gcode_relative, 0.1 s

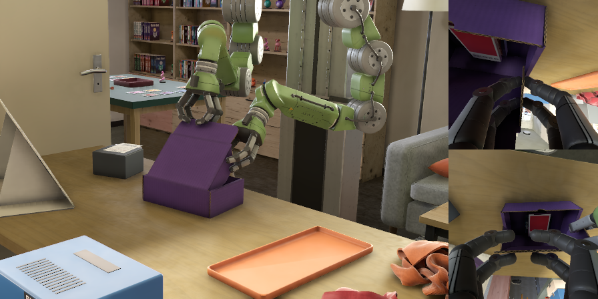R 432 -23 954, 26 5 -97, -17 98 0, 20, tips 19 -18 131, 18 18 131, -18 18 130, -18 -18 130. L 456 136 883, 78 15 -61, -27 96 -11, 0, tips 18 6 146, 18 -8 146, -18 -9 145, -18 4 145. Base. Camera 1509 1186 1283, -68 -69 -24, -72 70 2

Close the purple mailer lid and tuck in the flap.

T1 G91 G1 X0.0 Y0.0 Z0.0 A0.0 B0.0 C0.0 S20.0
T2 G91 G1 X0.0 Y0.0 Z0.0 A0.6 B0.3 C-0.6 S0.0
T2 M100 (thumb) -0.3 6.1 3.6
T2 M100 (index) 0.0 -7.9 4.6
T2 M100 (middle) 0.0 -8.5 4.9
T2 M100 (ring) 0.0 6.5 3.5
